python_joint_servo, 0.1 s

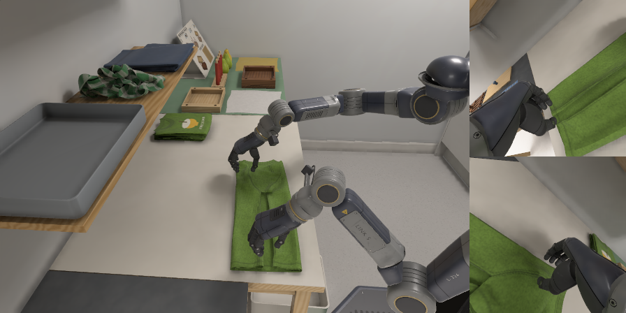R joints 53 68 -83 83 51 -61 29, 601 -271 849, 0 0 -100, 100 5 0, 39, tips 15 20 125, 21 74 126, 4 74 125, -13 74 122, -27 76 109. L joints -17 30 -5 102 -11 -97 17, 518 73 878, 0 0 -100, -100 0 0, 24, tips 15 -27 124, 21 -67 126, 4 -66 125, -12 -67 122, -28 -69 109. Torso joints 522. Base. Camera 545 588 1505, 9 -81 -57, -100 -9 -2
right.servo_j([0.931, 1.194, -1.446, 1.453, 0.883, -1.064, 0.503])
right.gripper.move(0.039)
right.move_thumb(0.015, 0.020, 0.125)
right.move_index(0.021, 0.074, 0.126)
right.move_middle(0.004, 0.074, 0.125)
right.move_ring(-0.013, 0.074, 0.122)
right.move_little(-0.027, 0.076, 0.109)
left.servo_j([-0.298, 0.524, -0.084, 1.773, -0.192, -1.685, 0.304])
left.gripper.move(0.024)
left.move_thumb(0.015, -0.027, 0.124)
left.move_index(0.021, -0.067, 0.126)
left.move_middle(0.004, -0.066, 0.125)
left.move_ring(-0.012, -0.067, 0.122)
left.move_little(-0.028, -0.069, 0.109)
torso.move(0.522)
base.move(0.000, 0.000, 0.000)

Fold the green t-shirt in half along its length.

right.servo_j([0.916, 1.213, -1.430, 1.457, 0.950, -1.063, 0.414])
right.gripper.move(0.038)
right.move_middle(0.004, 0.073, 0.125)
right.move_little(-0.027, 0.075, 0.109)
left.servo_j([-0.272, 0.513, -0.077, 1.798, -0.121, -1.679, 0.211])
left.move_thumb(0.015, -0.027, 0.125)
left.move_index(0.021, -0.066, 0.126)
left.move_middle(0.004, -0.067, 0.125)
